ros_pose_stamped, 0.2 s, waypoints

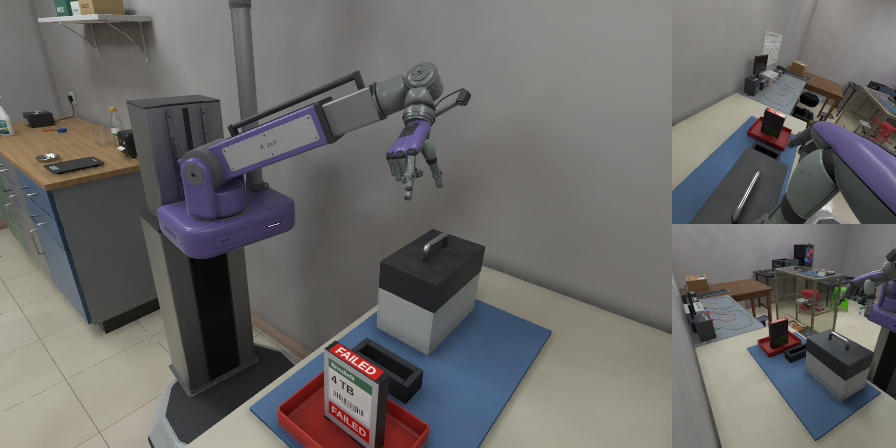R 597 186 1158, 35 5 -93, 11 -99 -1, 65, tips 15 -10 122, 15 103 119, 6 36 86, -9 32 78, -18 32 71. Camera 1049 -438 1431, -68 60 -42, 66 75 1
pose: {position: {x: 0.5969, y: 0.1860, z: 1.1582}, orientation: {x: -0.982, y: -0.054, z: -0.181, w: 0.013}}
gripper: {position: 0.0646}
thumb: {thumb_x: 0.0150, thumb_y: -0.0100, thumb_z: 0.1223}
index: {index_x: 0.0151, index_y: 0.1032, index_z: 0.1185}
middle: {middle_x: 0.0058, middle_y: 0.0359, middle_z: 0.0863}
ring: {ring_x: -0.0085, ring_y: 0.0317, ring_z: 0.0784}
little: {little_x: -0.0184, little_y: 0.0321, little_z: 0.0706}

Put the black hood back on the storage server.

finished: true
